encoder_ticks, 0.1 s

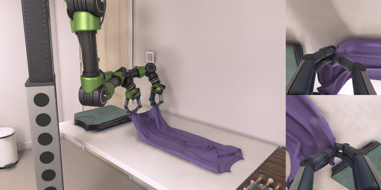R joints -56 -2 103 -35 -84 -114, 355 78 138, -2 3 -100, -98 20 2, 0, tips 0 -7 141, 12 10 144, -12 9 144. L joints -1 7 93 34 -83 117, 537 157 139, -1 3 -100, 43 -90 -3, 0, tips 0 4 140, 12 -6 144, -12 -6 144. Torso joints 745. Base. Camera -34 -1220 590, 32 92 -25, 95 -33 1
1412,2027,3226,1651,1090,753,0,0,-7,141,12,10,144,-12,9,144,2037,2130,3110,2433,1108,3384,0,0,4,140,12,-6,144,-12,-6,144,745,0,0,2048

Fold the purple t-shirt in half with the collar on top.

1441,2020,3285,1664,1056,707,0,0,10,132,12,-5,137,-12,-6,137,2011,2150,3135,2415,1080,3431,0,0,-12,131,12,9,136,-12,8,136,745,0,0,2048
